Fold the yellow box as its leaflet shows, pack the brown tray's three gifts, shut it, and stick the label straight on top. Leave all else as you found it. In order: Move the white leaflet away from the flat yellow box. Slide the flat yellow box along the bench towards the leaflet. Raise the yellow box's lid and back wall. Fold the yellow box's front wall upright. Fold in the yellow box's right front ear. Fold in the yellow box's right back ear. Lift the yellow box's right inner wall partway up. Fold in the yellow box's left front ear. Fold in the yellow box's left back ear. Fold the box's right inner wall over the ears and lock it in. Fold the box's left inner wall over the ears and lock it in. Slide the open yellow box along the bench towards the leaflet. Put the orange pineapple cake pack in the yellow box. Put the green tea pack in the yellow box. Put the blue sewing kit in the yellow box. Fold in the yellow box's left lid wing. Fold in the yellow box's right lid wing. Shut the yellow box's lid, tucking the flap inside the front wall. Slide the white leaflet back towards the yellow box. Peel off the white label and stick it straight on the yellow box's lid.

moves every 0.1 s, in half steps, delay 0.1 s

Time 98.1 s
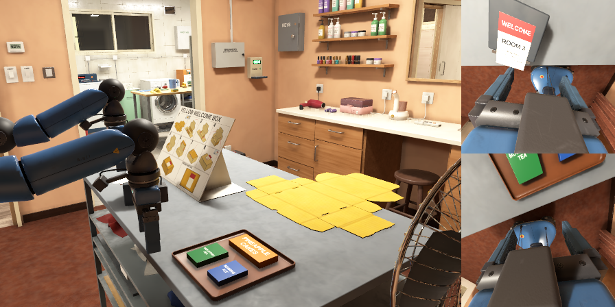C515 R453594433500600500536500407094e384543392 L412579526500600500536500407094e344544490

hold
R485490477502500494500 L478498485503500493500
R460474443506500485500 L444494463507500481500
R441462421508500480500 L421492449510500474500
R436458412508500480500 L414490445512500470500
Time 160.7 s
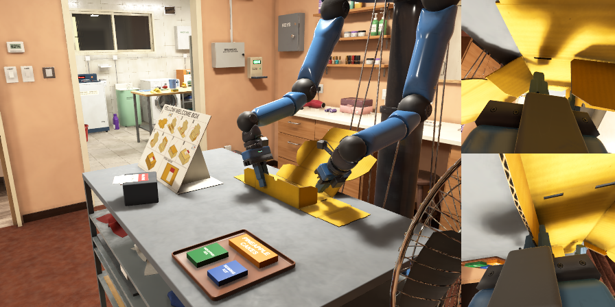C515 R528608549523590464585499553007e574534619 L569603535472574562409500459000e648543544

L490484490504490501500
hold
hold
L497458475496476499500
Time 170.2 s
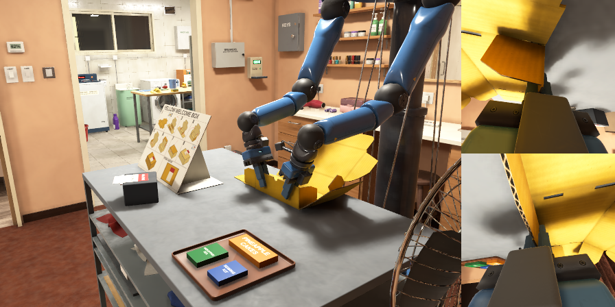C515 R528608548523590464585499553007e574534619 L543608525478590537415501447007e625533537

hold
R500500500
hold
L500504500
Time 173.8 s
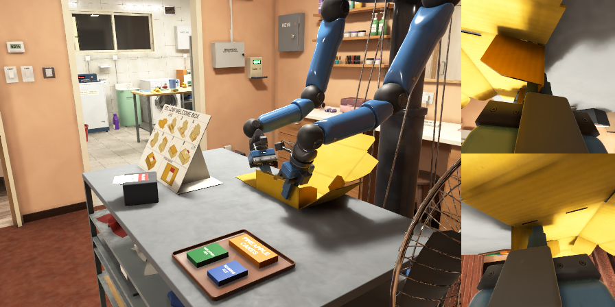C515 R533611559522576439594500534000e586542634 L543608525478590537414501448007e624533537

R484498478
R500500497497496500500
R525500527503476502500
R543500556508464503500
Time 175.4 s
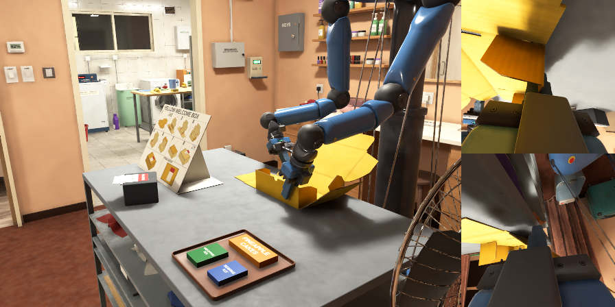C515 R560611605531574440589500546000e617546649 L543608525478590537415500448007e625533537

R488498443494502495500
R457494457496510499500
R448494463500514500500
R445494460498514499500
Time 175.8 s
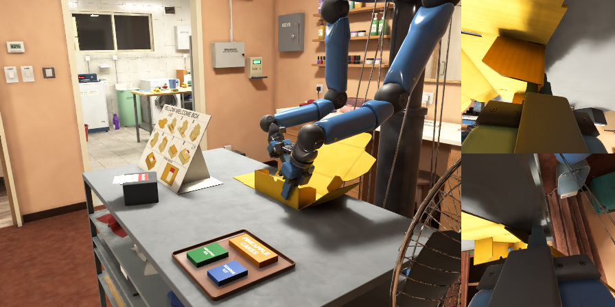C515 R555609593529571436591500542000e613546649 L542607524476591535416499446007e625533537

R450490457492504497500
R460486454491494496500
R483486449498484496500
R504484448504478501500
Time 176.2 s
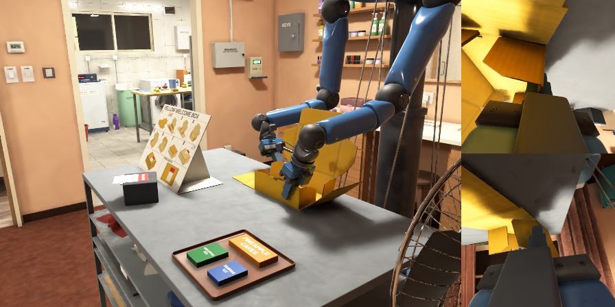C515 R548605584533567433589501545000e602546646 L542608524477590536415500447007e625534537

R524488453509474504500
R534498458511472506500
R536512462510472507500
R527526468510474507500
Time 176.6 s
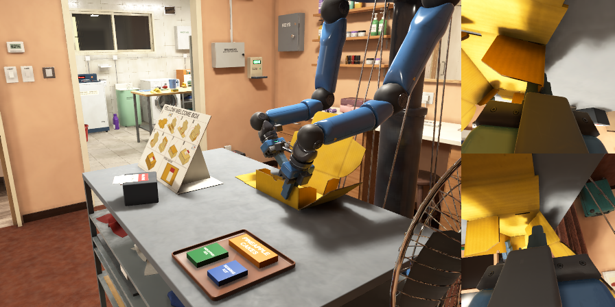C515 R554605575543573447578500563000e598545643 L543608525478590537414500448007e624533537

R508536473506478505500
R492534481505482504500
R492520491
R489498494500502500500
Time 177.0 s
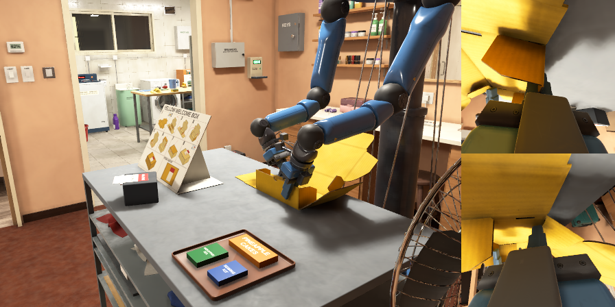C515 R555611570547576456569500573000e593544638 L543608525478590537414500448007e625533537

R467462487494520495500
R445426480490538493500
R438408496497550498500
R453410515505550506540
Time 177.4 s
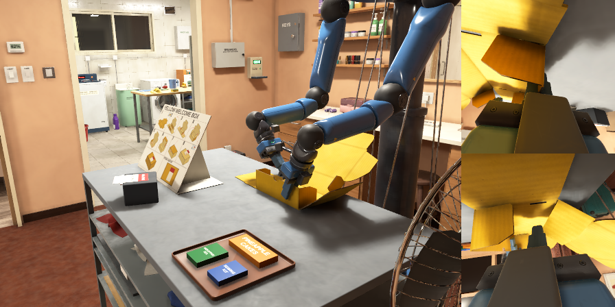C515 R546600568539573444582500557000e591544638 L542608525478590537414500448007e625533537

R499430524518528519540
R539456528531506529540
R552484537537500534540
R544506544541500536540
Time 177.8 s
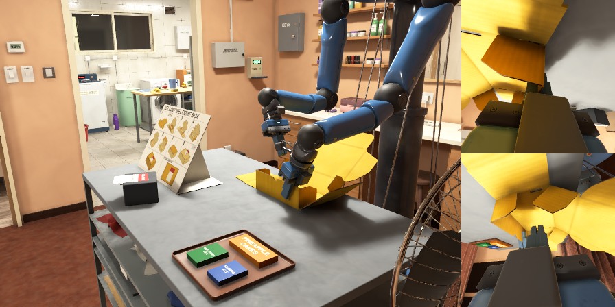C515 R548586574516587452590507543009e603546645 L542608525478590537414500448007e625533537

R530518543542492534540
R516518535538486529540
R505512519522490517540
R499504504506496505534
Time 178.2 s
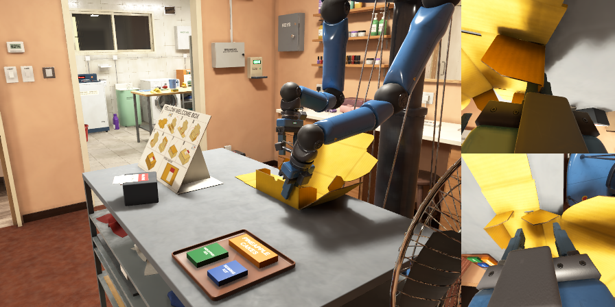C515 R554589582495598479585515551067e611546651 L543608525478590537414500448007e625533537

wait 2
R500500500
hold
R502500501
R503498502
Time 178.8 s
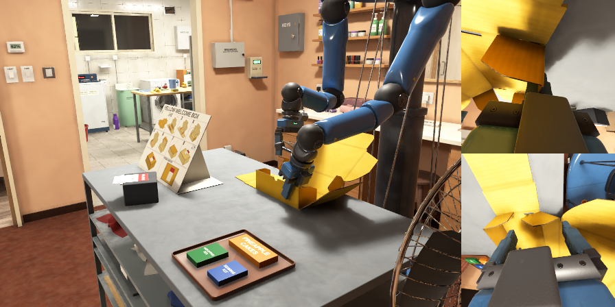C515 R554590582494598480584515552093e611546651 L543608525478590537414500448007e625533537

hold
hold
hold
R487516490501502498500
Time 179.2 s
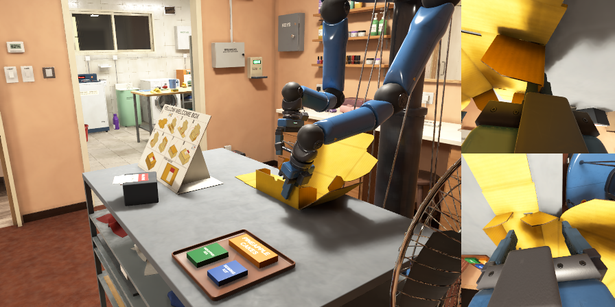C515 R554589583494598480584515552093e612546651 L543608525478590537414500448007e625533537

R479532481
R479532484
R484524491501500498500
R481508488502500497500
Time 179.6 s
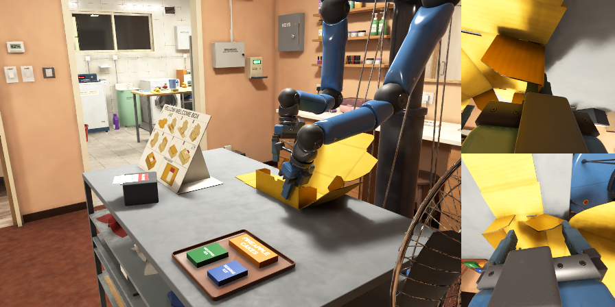C515 R550596580496598481585514551093e608546648 L543608525478590537414500448007e625533537

R474496485502500494500
R467492480503500492500
R466496479506500492500
R467502480506500492500
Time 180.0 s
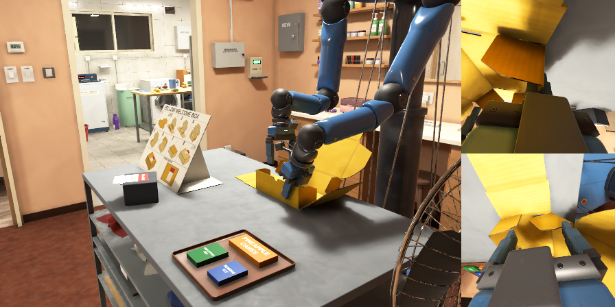C515 R544595576501599484585507552093e600545640 L543608525478590537415500448007e625533537

R466506482503502492500
R466508482503502492500
R471512483505500494500
R483512489
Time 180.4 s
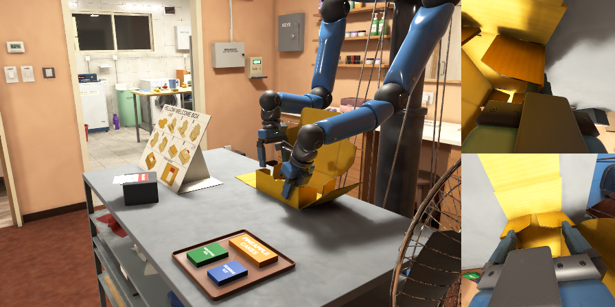C515 R537596572508599488586500551094e591543633 L543608525478590537415500448007e625533537

R492512497 L500506500500500500523
R498514499
R497516500 L499504502
hold
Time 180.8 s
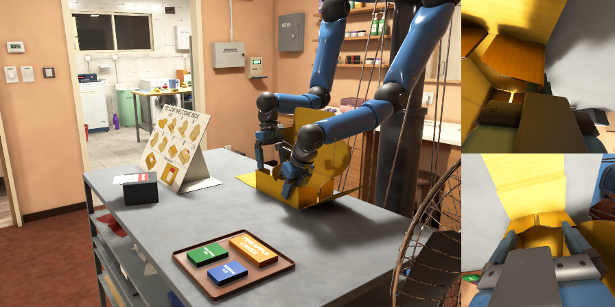C515 R536597571507599488586500551093e591543632 L543608525478590537415501448018e624533537

L498498499
R502518501 L503478490
L506460482
L509454479
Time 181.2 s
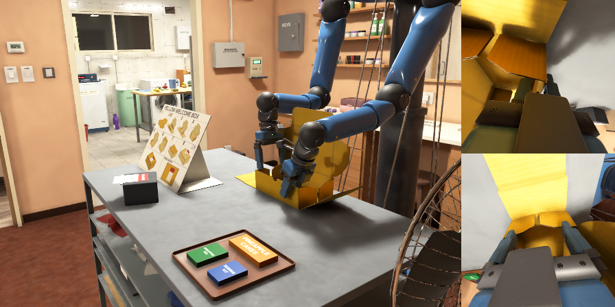C515 R536597571507599488586501551093e591543632 L544604524478590537415500448030e626534537

L510456480
L507456480
L508454476499506502470
L518458461492524517500
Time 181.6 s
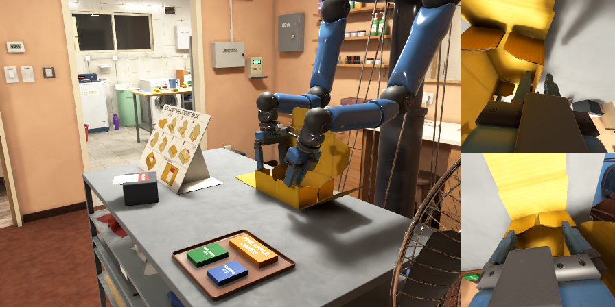C515 R536597571507599488586501551093e591543632 L546594520478590536414499449030e628535537

L527462448487544533500
L538468441485554539500
L546472437485556539500
L559484436487558533500
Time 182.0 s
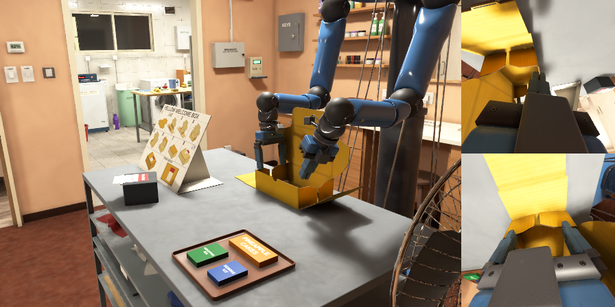C515 R536597571507599488586501551093e591543632 L554585508468587537406473481000e635537535

L570496438486562525500
L578506441487564520500
L581516443487562520500
L578532451485560523500
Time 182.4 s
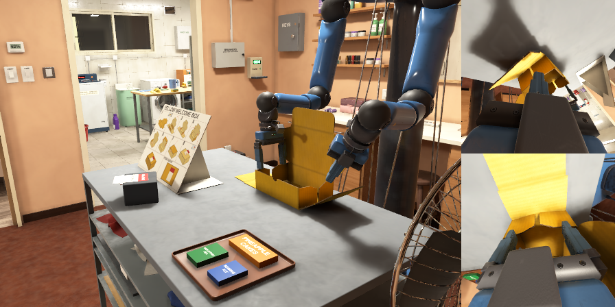C515 R536597571507599488586501551093e591543632 L573585493470584544418453533000e642538528

L569546462483556529500
L552568482479552537500
L534582495480546540500
L514554501488528526500
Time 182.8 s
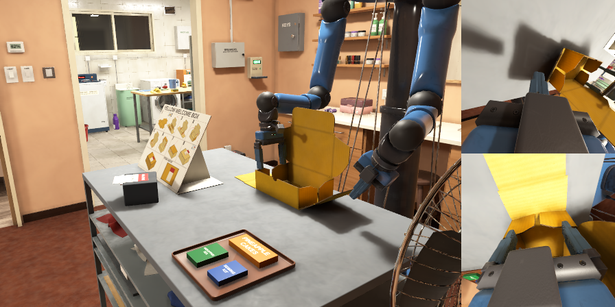C515 R536597571507599488586501551093e591543632 L585597488466582545448443564000e647539528

L503518500
hold
hold
hold
hold
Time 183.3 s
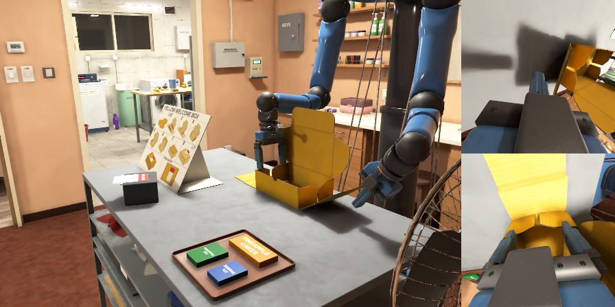C515 R536597571507599488586501551093e591543632 L586601488463581545458442570000e649540529

L496502499
L494502498
hold
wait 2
L486488525501500498500
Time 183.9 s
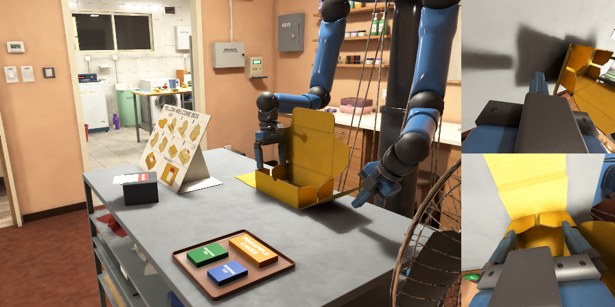C515 R536597571507599488586501551093e591543632 L585601488463581545458442570000e648539529

L475476549502502494500
L478472546
L481470531501500498520
L481464525
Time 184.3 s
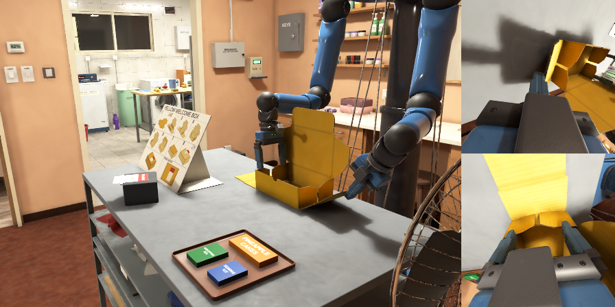C515 R536597571507599488586501551093e591543632 L582595497466582546457443570000e649541534

L477464530502500501540
L472470539500500500540
L469476544501500498540
L465486549501502496540
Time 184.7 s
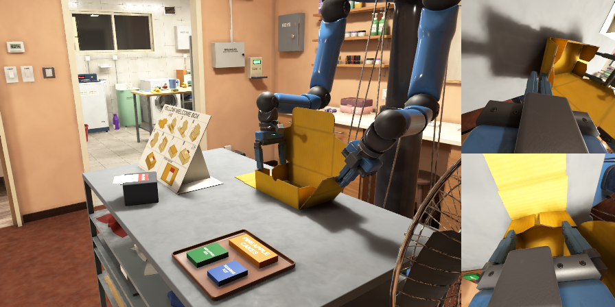C515 R536597571507599488586501551093e591543632 L578589503465582545457443570015e649542537

L464492551497504490540
L461500551493506487500
L461508548491506486500
L466516542489506479500
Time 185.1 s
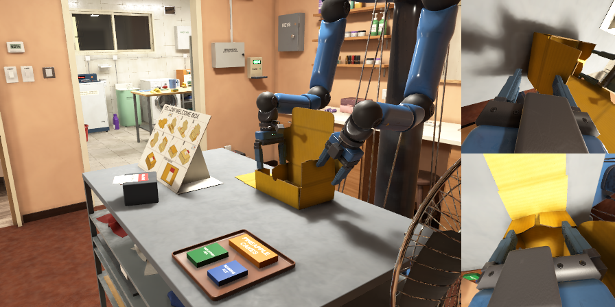C515 R536597571507599488586501551093e591543632 L569587516474586543455450574069e645542541

L473524535487506475496
L478532529486508469500
L482538524485508466487
L487544517490506467500
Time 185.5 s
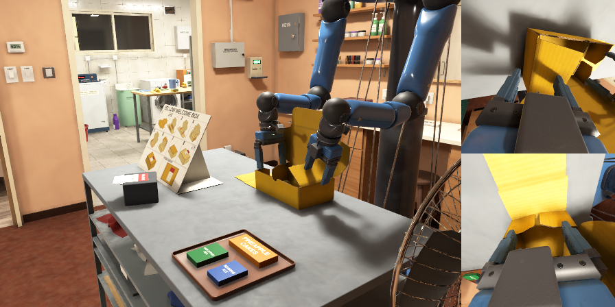C515 R536597571507599488586501551093e591543632 L564592524496594534450468581068e635539541

L494546511494506465490
L502546507495506466500
L511542506497504468495
L519534502500502470500
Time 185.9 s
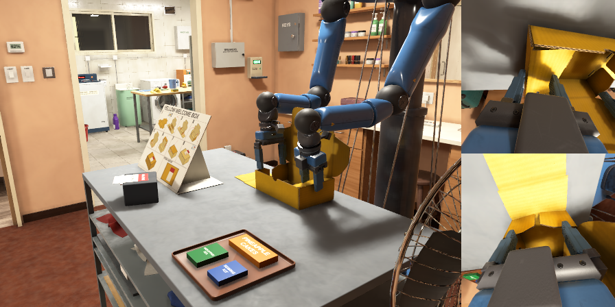C515 R536597571507599488586501551093e591543632 L564602526521593529448485584047e622532539

L526528502501502473500
L526522502497502478500
L522522501496502482496
L514516498497500488500
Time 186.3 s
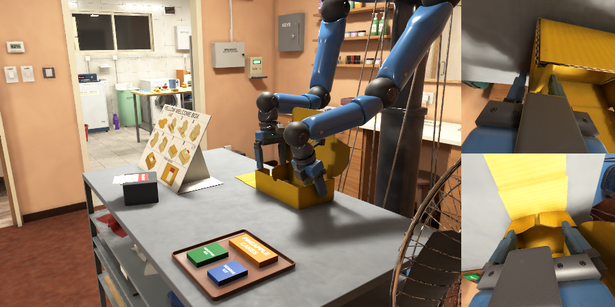C515 R536597571507599487586501551093e591543632 L569607527537588528447495585046e617529538

L506510495496500495468
L504506491
L507502488
R503518502 L504502491497500498500
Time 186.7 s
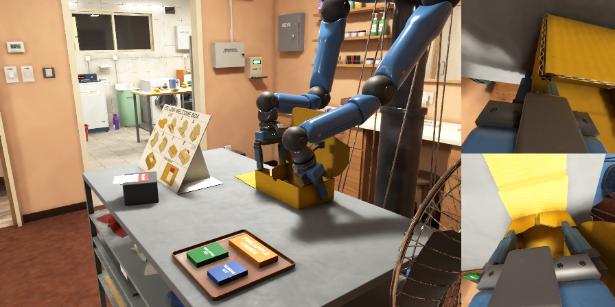C515 R536597571507599487586501551093e591543632 L571608527542587527448498585022e615527537

hold
L500500497
L500498497498500499494
L500498497500500497504
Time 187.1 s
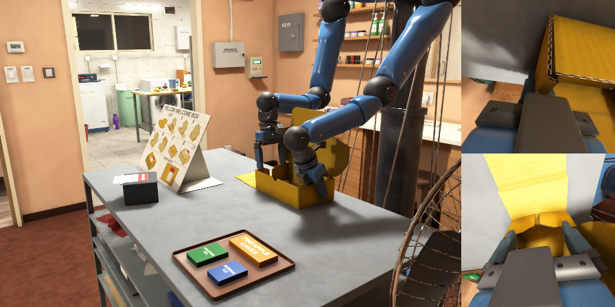C515 R536597571507599487586501552093e591543632 L571608526542587527448499585015e616528537

hold
hold
hold
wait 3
L500510497
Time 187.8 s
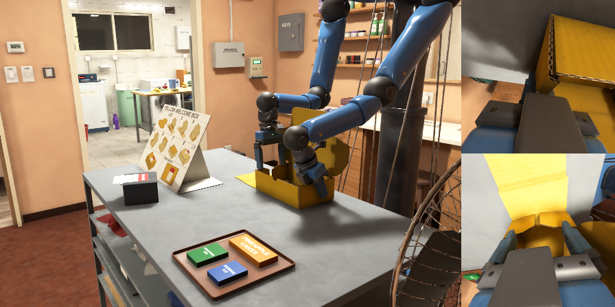C515 R536597571507599488586501552093e591543632 L571608526542587526448500585013e616528537

L500518497
L500524497498498499500
L500530497
L500536497
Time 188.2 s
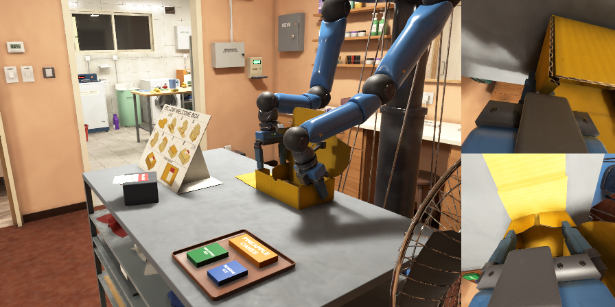C515 R536597571507599488586500552093e590542632 L571609526542587526447500585014e614526537

L501536498
L503534500
L503530500
L504522501
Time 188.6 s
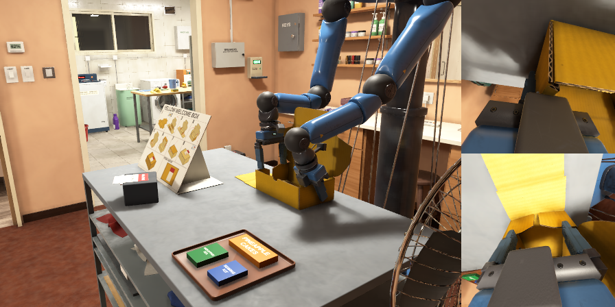C515 R537597571507599488586500552093e590542631 L571610526540588525447500585014e614527537

L504514501503500492490
L504508501
L504506501
R500518500501500498500
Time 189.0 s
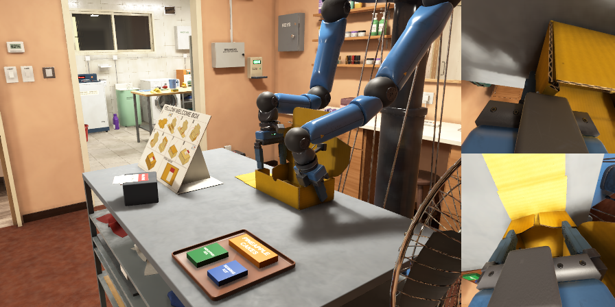C515 R536597571507599488586501552093e591543632 L571610525539589525448500585013e616528538

hold
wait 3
L503502502506500492527
L503498502506500492529
L498494506
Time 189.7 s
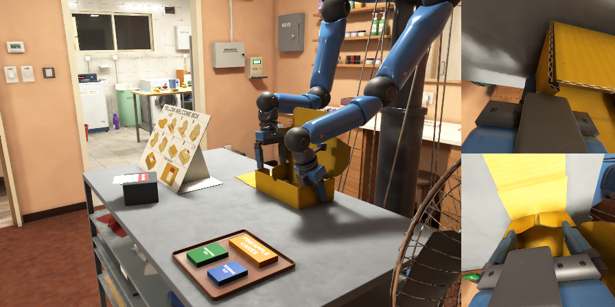C515 R536597571507599488586500552093e591543632 L571610525540588524448500585013e616528538

L494494508505502494491
L496498502
L500498493
L502498491
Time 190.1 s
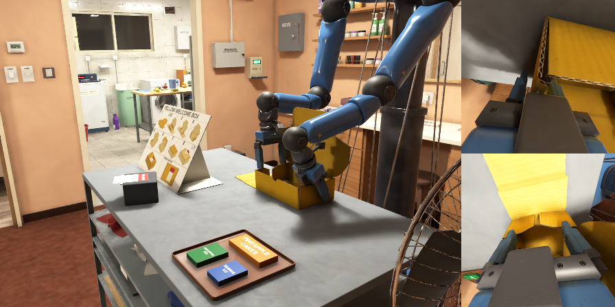C515 R536597571507599487586501552093e591543632 L571609526542587526448500586036e615527537

L499496494
L498496499
hold
L498498499
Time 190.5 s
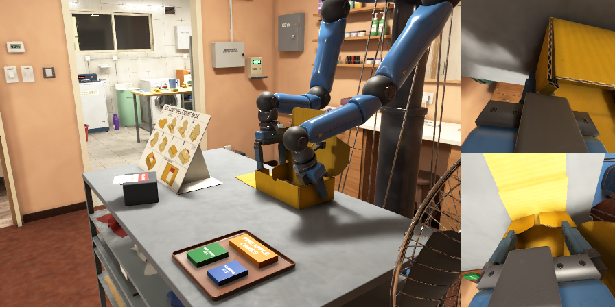C515 R536597571507599488586501552093e591543632 L571608526542587525448500586013e615527537

hold
hold
L498508499
L498518499
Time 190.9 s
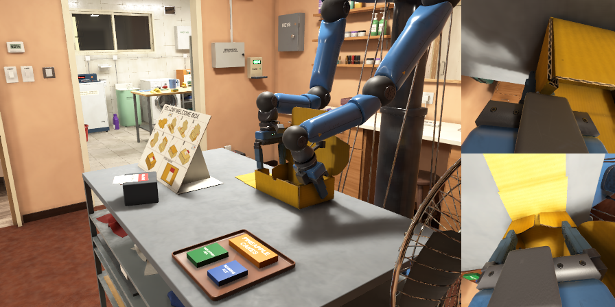C515 R536597571507599487586501552093e591543632 L571608526543587525448501586013e615527537

L498520499
L498526499
L498532499
L498536499
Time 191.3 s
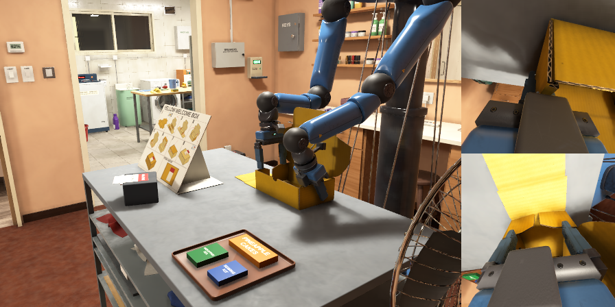C515 R536597571507599488586500552093e590542632 L571610525541588525448500585014e613526536

hold
hold
L504518501
L504510501504500491490
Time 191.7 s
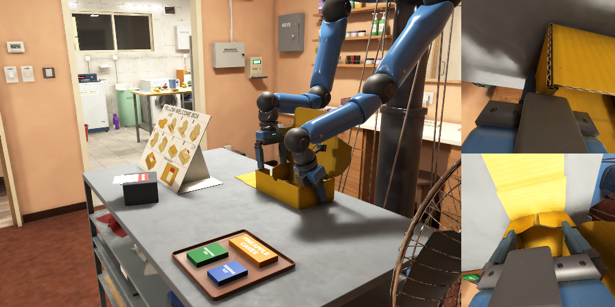C515 R537597571507599488586500552093e590542631 L570611525539589524448500585013e614527537

L503504502
L503502502
hold
hold
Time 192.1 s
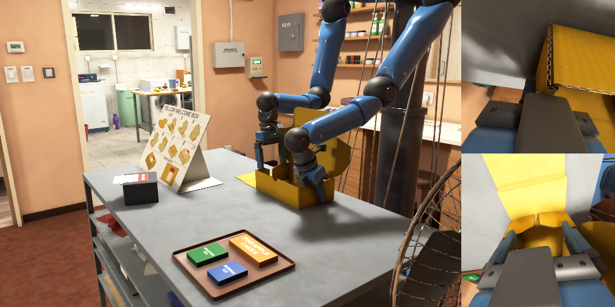C515 R536597571507599488586500552093e591543632 L570611525539589524448500585013e615528538

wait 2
R502518497
R502516494
R502504494
R501488498
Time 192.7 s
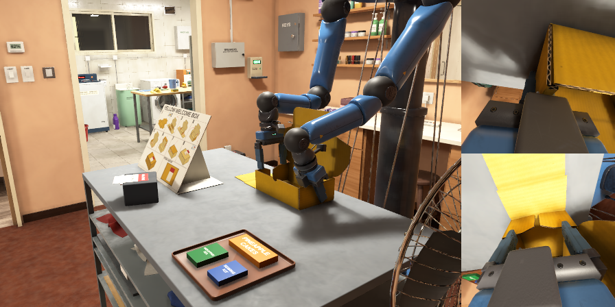C515 R537597571507599488586500551093e591543632 L570611525540589524448500585013e615528537

R494468511 L505502504506500492500
R482460527499494502460 L505504504
R463490545492466501460
R448524558485436503460
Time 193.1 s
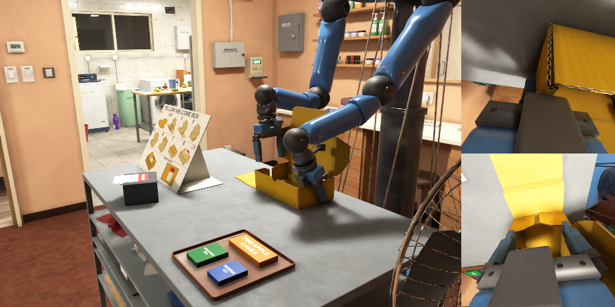C515 R534590575507599487582501557093e591543633 L570610525541588525448500585013e615527537

R443540562481424505460
R447540560481422508460 L505504504
R454536558481422515460 L505490504
R458534556480422523460 L505476504
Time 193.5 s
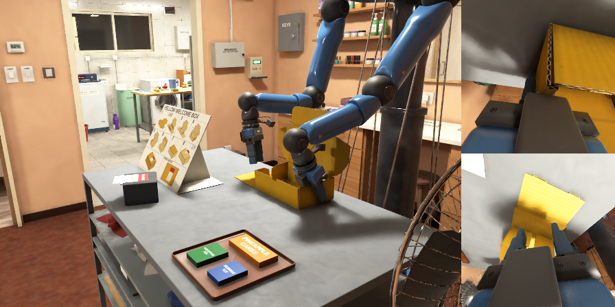C515 R521600590512597478531518593053e586542638 L571610525542587526448500585013e615527537

R465536556481424525460 L500468500
R474538558483424525460 L502468501
R480542560486422525460 L503480502
R484542558489428522472
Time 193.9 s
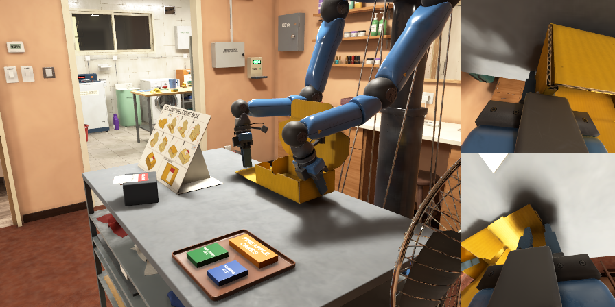C515 R515607601510595471477530593020e585543641 L571604525543587526448500586013e617529538

R491526536495456514500
R497508510499484504500 L498500499
hold
hold
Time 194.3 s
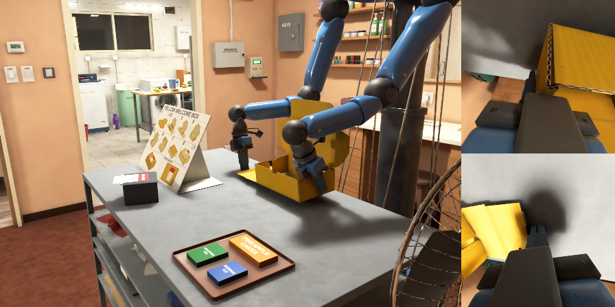C515 R513612608511595470451531581000e584542643 L571603525543587526448500585013e617529538

hold
hold
hold
hold
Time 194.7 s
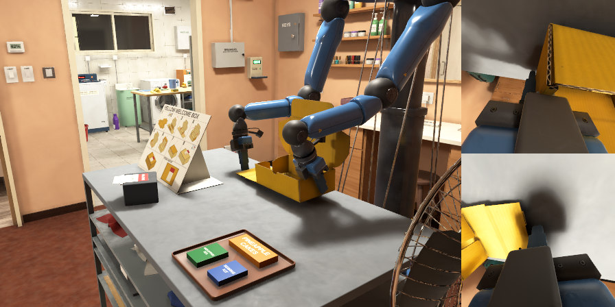C515 R513612607511595470451531581000e584542643 L571603525543587526448500585013e617529538

hold
hold
L503498500
R502500501
